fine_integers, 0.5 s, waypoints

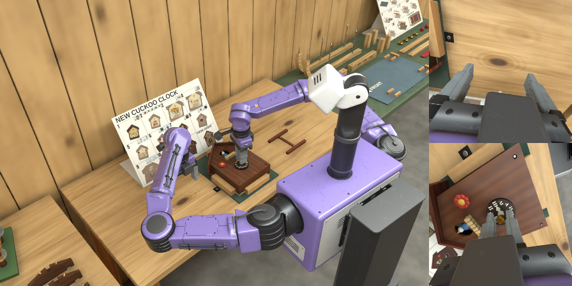R 494 8 950, 0 0 -100, -98 20 0, 20. L 498 269 967, 1 0 -100, -12 99 0, 94. Base. Camera -460 726 2031, 65 -41 -64, -57 -82 -5
49353,832,94989,19851,-24295,-1,2050,49778,26864,96693,-1831,31307,-4,9400,0,0,0

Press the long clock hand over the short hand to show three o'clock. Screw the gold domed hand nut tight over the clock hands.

49344,799,94966,30653,-6606,12,2050,49779,26858,96693,-1854,31322,-14,9400,-9,0,0
